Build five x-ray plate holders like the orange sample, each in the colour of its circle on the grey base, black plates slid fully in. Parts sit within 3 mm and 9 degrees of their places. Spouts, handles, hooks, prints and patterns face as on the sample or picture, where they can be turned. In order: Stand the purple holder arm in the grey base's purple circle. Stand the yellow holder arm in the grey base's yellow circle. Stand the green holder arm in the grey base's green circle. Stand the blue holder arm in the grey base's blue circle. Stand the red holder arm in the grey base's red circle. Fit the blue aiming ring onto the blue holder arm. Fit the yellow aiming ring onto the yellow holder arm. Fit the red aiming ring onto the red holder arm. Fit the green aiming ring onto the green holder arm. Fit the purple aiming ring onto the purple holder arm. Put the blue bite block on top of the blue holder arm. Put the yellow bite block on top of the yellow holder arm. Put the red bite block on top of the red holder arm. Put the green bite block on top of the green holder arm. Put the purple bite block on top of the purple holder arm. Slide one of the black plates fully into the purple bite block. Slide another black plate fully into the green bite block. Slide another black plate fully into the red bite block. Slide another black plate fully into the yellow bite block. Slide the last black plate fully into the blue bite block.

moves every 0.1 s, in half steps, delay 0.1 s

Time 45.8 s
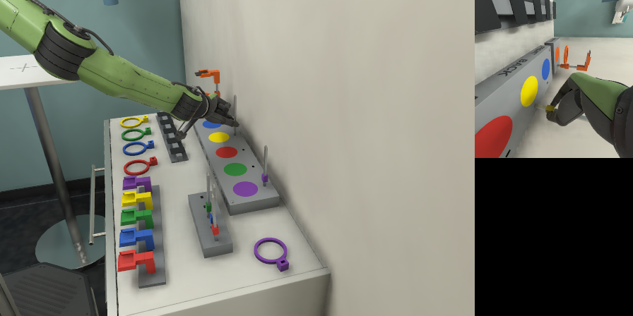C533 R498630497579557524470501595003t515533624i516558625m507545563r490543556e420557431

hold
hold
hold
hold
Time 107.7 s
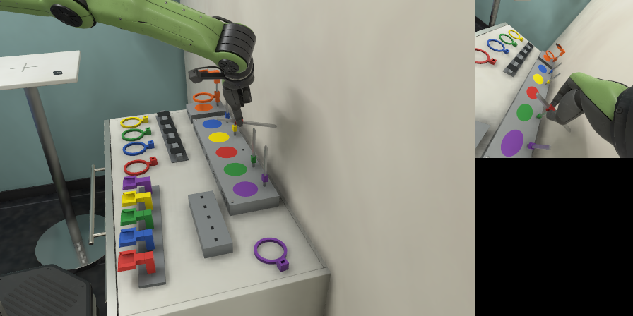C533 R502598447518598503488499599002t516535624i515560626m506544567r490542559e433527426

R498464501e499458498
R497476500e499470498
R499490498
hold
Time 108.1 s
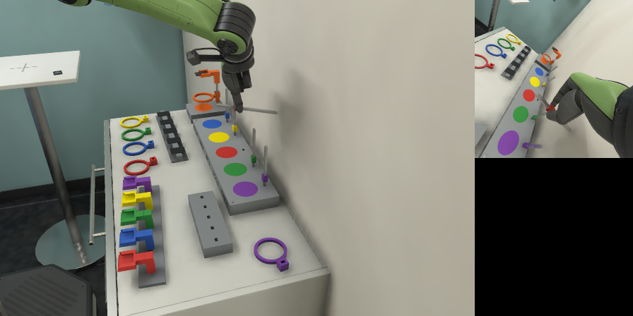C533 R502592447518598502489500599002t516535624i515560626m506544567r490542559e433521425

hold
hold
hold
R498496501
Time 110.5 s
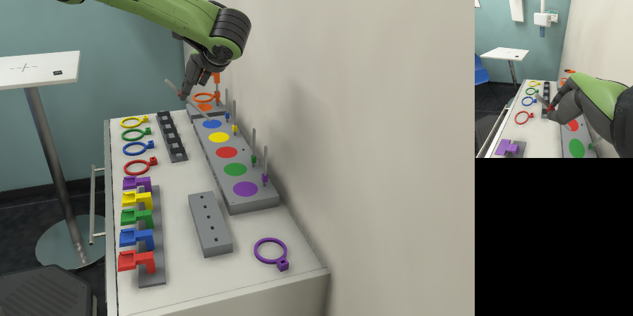C533 R471588448453588506501494600002t515535624i516560626m507544567r490542560e432520422

R488592511483522497500i501492498m500500499r500500499
R495588511483522490500t501509497i501491497m500500498r500501498
R498582511484520484500t502510497i502489497m500500497
R501576512485516481500t502511496i502489496r500501498
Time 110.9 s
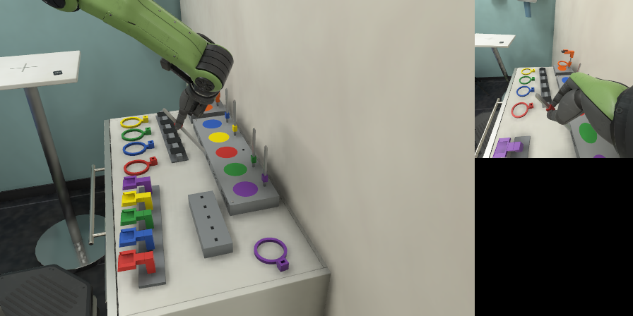C533 R468607450455589502517506598001t515535624i515560626m507544566r490542558e431522420

R501570512486514480500m500500498
R501564512488514479500t501510497r500501498
R501558512490512478500
R501552512490510475500
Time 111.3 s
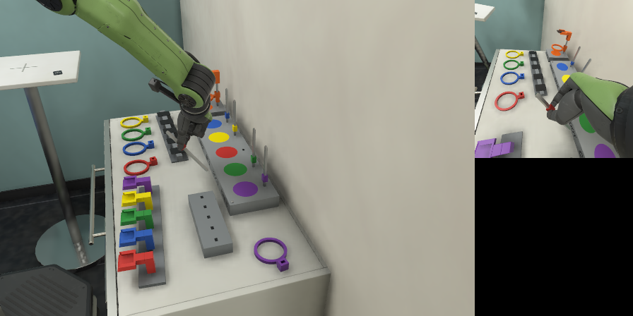C533 R468622453469595497529512595001t515536624i516560626m507545563r490543556e430523419

R500548510490510475500
R499542508488510476500
R497538507487510475500
R496532505487508475500
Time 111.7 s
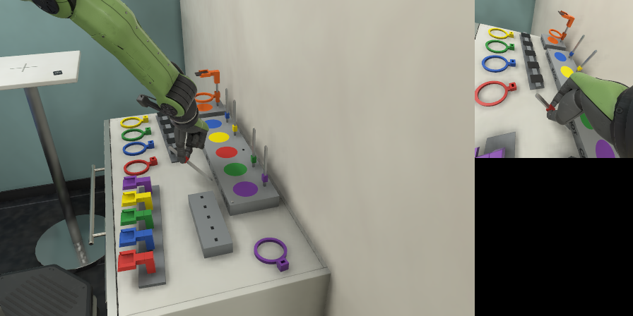C533 R469633454486599491538514592001t515535624i516559626m507544563r490544556e430524418

R495528503489508474500
R492522503489508474500t502509497i501491498m500501499
R490516500487508475500t501506499i500494499m500501500r500499501
R489512498488510476500m500500502r500499502
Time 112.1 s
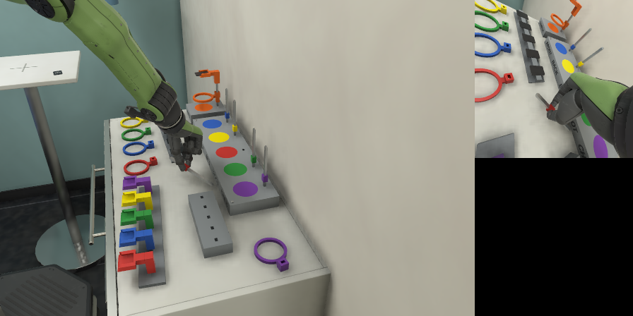C533 R468638455504598482546514588002t516535624i516560626m507545563r490544556e429525416

R488508496491514477500i501494498m500499503r500499503
R492506496500520483500m500499503r500499503
R497506495511526488500m500499503
R498508497514524493500
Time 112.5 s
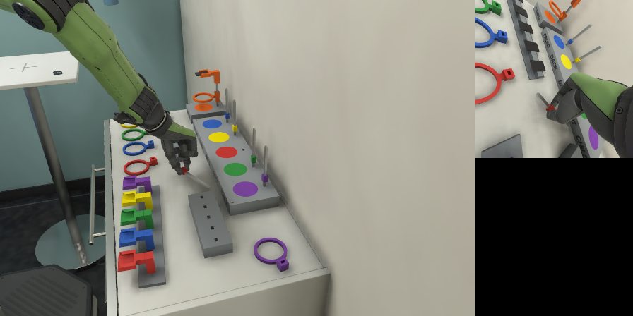C533 R466640454515596478559509580002t516535625i515560626m507544566r490542559e426528411

R499508498512520496500
R501506502509512499500
hold
hold
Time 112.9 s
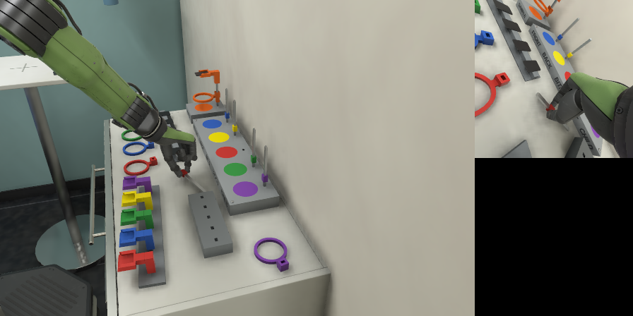C533 R466642454515598484568501573002t516535625i516560626m507544567r490542560e420537403

hold
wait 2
R500502500498498497500
R497504500495496493500
R496508498494494492500
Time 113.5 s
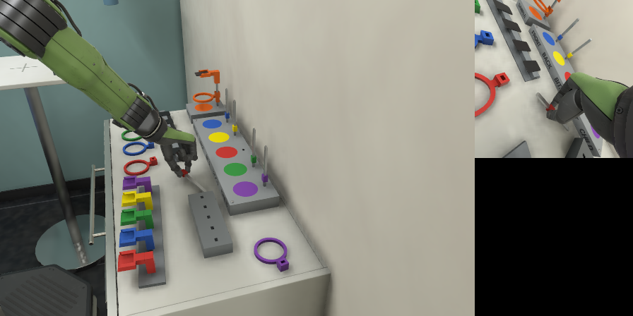C533 R467642454516597483568501574002t516535625i516560626m507544567r490542560e420537403

R496512498493492490500
R496512498493494490500
R497508500494496492500
R498504501
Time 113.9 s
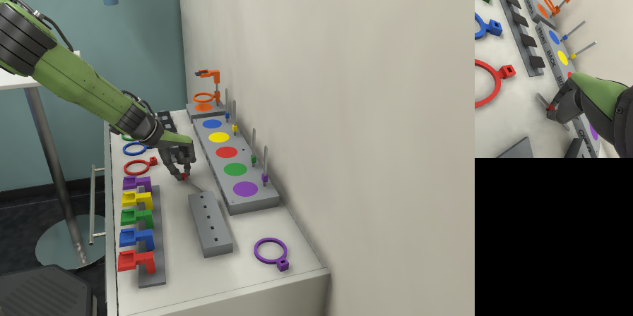C533 R466644453524595479564500577002t516535625i516560626m507544567r490542560e414545399

Rt500504499i501495499
Rt500501500i500498500
Rt500499500i500501500
Rt500498500i500502500
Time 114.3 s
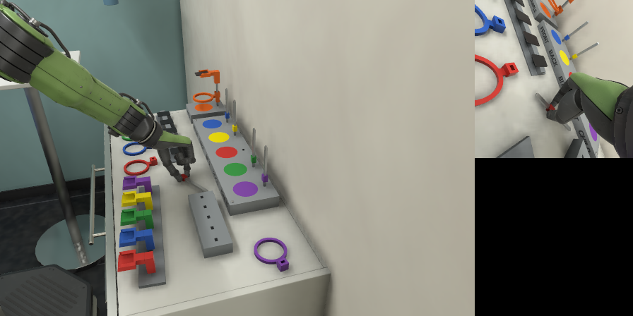C533 R466645453525594479564500577003t515534625i515561627m507544567r490542560e414546399

Rt500497500i499503500
Rt500496500i499504500
Rt500495499i499504499m500500502r500499503
Ri500502499m500500505r500499505
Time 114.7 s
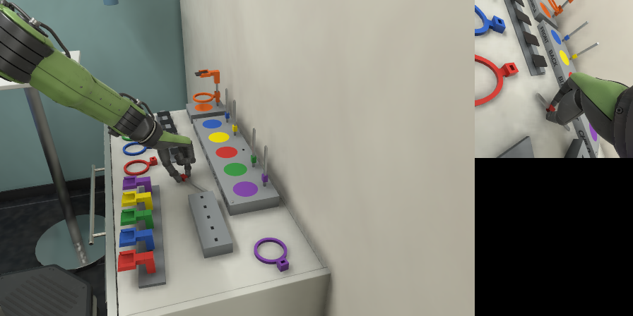C533 R466645453525594479564500577008t515531625i515564626m507544568r490542560e414546399

Rt500498500r500499505
Rm499499503
Rm499500502
Rt500501500r500500501
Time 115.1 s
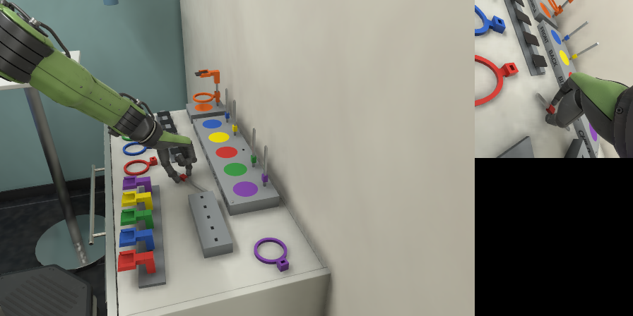C533 R466645453525594479564500577011t515528625i515566625m506543573r490540565e414546399

R498498501
R498494501498500501500
R498488501498502501500m500500501
R498480504496504501500
R496474505493504500500
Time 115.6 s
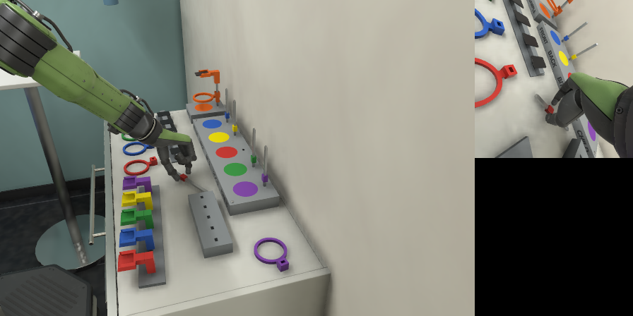C533 R466643453525594477565501576011t515528625i515566625m506543574r490540566e416543400

R495478506493502500500
R496484505494500499500
R497492502
R497498500498500501500
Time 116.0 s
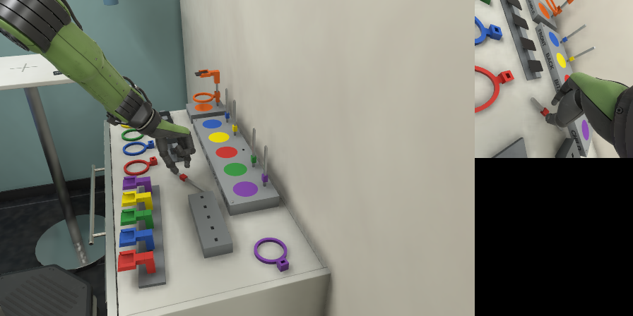C533 R465639454525593473565505576011t515528625i515566625m506543574r490540566e421535405

hold
hold
hold
R506502501503498505500t500499500
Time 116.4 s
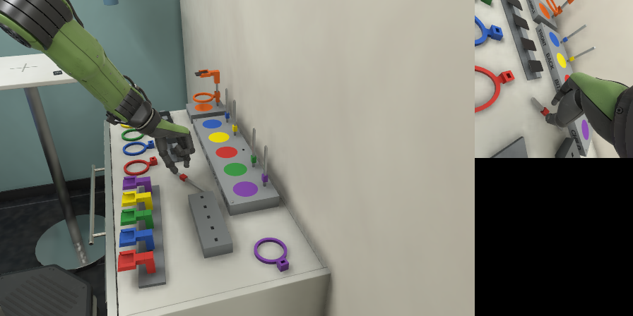C533 R465639454524593473565505576011t515528625i515566625m506543574r490540566e422534405

R509504503507494510500
R512504504510492515500
R515502504514492520500
R515500504515492521500
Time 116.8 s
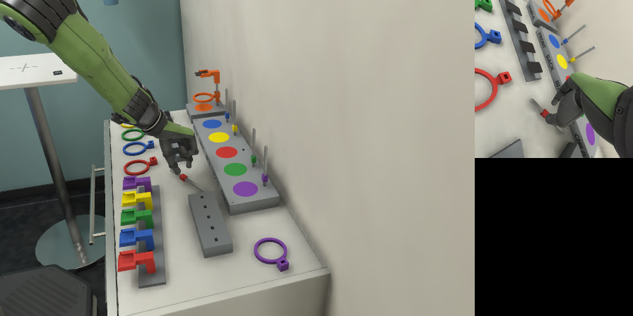C533 R467639455517596479561506579012t515528625i515566625m506543574r490540566e424532407

R512496504515494521500
R510492500516496523500
R510486498517496525500
R509482496517498525500
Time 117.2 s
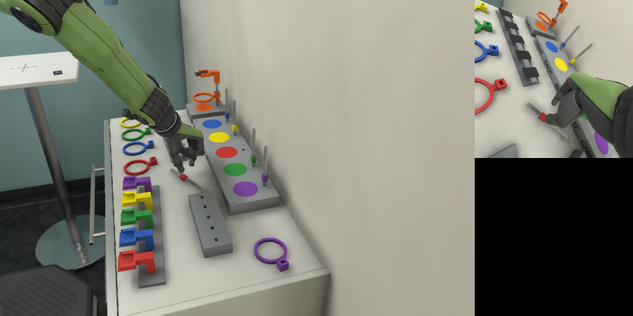C533 R469638456501600491557506582012t515528625i515566625m506543574r490540566e426529410

R507478495517500525500
R505474494517500525500
R504468492518502526500
R503464491518504526500
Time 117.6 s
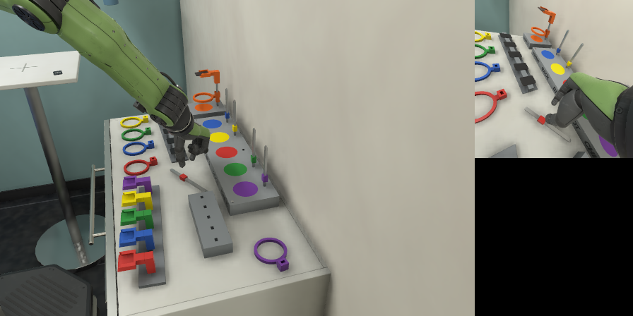C533 R470633455483598504555506583012t515528625i515566625m506543574r490540566e426529411

R502462486519506528500
R501458484521506527500
R501456484523508526500
R500456486524510524500
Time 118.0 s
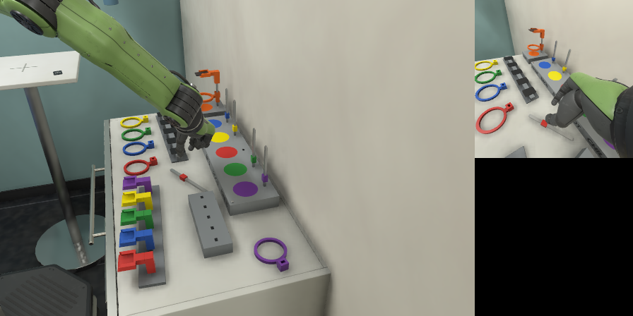C533 R470624452464591520558505581012t515528625i515566625m506543574r490540566e425530410

R500460486523510523500
R499466488520510518500
R499476491516508513500
R499486496510504508500
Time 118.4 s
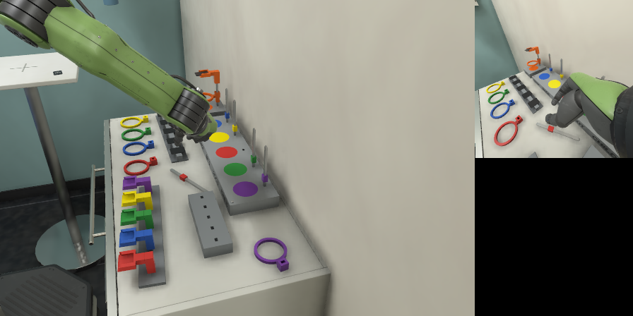C533 R470615450452579538564501577012t515528625i515566625m506543574r490540566e423535407

hold
hold
hold
R500504500
R500516500e500514500
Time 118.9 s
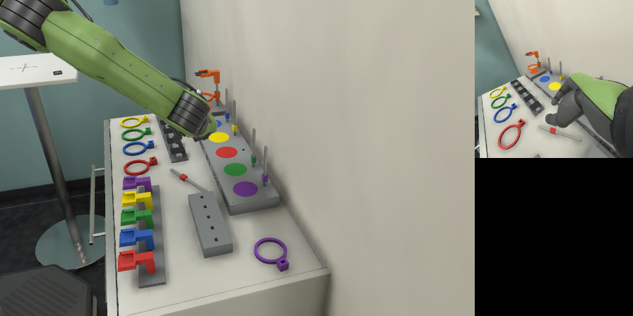C533 R470615450451578540564501577012t515528625i515566625m506543574r490540566e422536406

R500530500e500528500
R500544500e499540498
R501554502e499546498
R501554502e499546498
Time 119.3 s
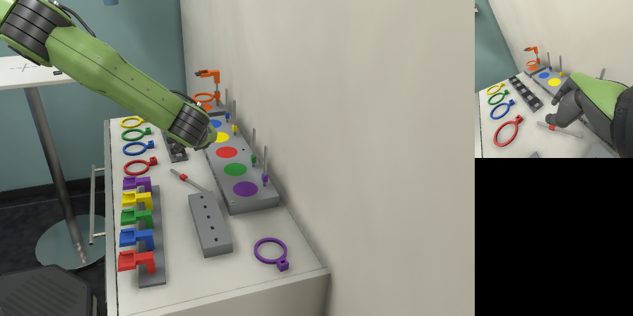C533 R469622450452578540564501577012t515528625i515566625m506543574r490540566e422541406

R502552499e499546498
R502546499e500544500
R503544500e500544500
R503544500e500542500
